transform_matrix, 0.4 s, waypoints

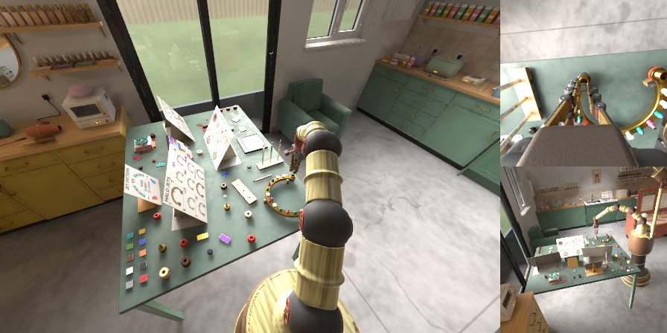R 656 -418 114, 0 0 -100, -100 4 0, 16. Base. Camera 53 153 951, 64 -28 -72, -41 -91 0
matrix: -0.037 -0.999 0.004 0.656 -0.999 0.037 -0.003 -0.418 0.003 -0.005 -1.000 0.114; gripper: 0.016
base: 0.000 0.000 0.000

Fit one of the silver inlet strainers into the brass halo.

matrix: -0.022 -1.000 0.002 0.654 -1.000 0.022 0.001 -0.417 -0.001 -0.002 -1.000 0.086; gripper: 0.012
